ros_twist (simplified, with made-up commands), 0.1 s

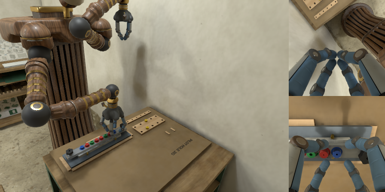R 479 -75 101, 0 0 -100, 83 55 0, 60, tips 0 -40 179, 39 0 179, 0 40 179, -39 0 179. L 289 252 622, 0 0 -100, 0 -100 0, 10, tips 0 14 179, 14 0 178, 0 -15 179, -14 0 178. Base. Camera 1169 -782 867, -49 74 -46, 82 57 4

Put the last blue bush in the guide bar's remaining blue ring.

right_twist: {linear: {x: -0.001, y: 0.000, z: 0.110}, angular: {x: 0.00, y: 0.00, z: 0.00}}
right_gripper: {position: 0.060}
right_thumb: {thumb_x: 0.000, thumb_y: 0.000, thumb_z: 0.000}
right_index: {index_x: 0.000, index_y: 0.000, index_z: 0.000}
right_middle: {middle_x: 0.000, middle_y: 0.000, middle_z: 0.000}
right_ring: {ring_x: 0.000, ring_y: 0.000, ring_z: 0.000}
left_twist: {linear: {x: 0.000, y: 0.000, z: 0.000}, angular: {x: 0.00, y: 0.00, z: 0.00}}
left_gripper: {position: 0.010}
left_thumb: {thumb_x: 0.000, thumb_y: 0.000, thumb_z: 0.000}
left_index: {index_x: 0.000, index_y: 0.000, index_z: 0.000}
left_middle: {middle_x: 0.000, middle_y: 0.000, middle_z: 0.000}
left_ring: {ring_x: 0.000, ring_y: 0.000, ring_z: 0.000}
cmd_vel: {linear: {x: 0.000, y: 0.000}, angular: {z: 0.00}}
